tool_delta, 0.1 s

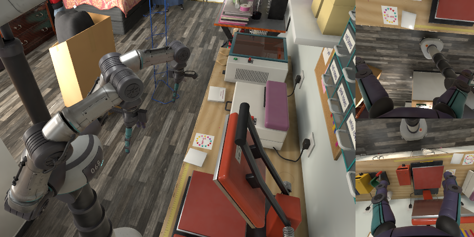R -114 513 499, 0 100 0, 26 0 97, 83, tips 0 -50 96, 8 49 97, -8 49 97. L 6 598 816, 1 100 0, -27 0 -96, 83, tips 0 72 80, 8 -72 81, -8 -72 81. Camera 1817, 0 67 75, 100 0 0

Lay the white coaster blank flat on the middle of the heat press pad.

R502490500 L513489547500503502500t500497503i500509507m500509507
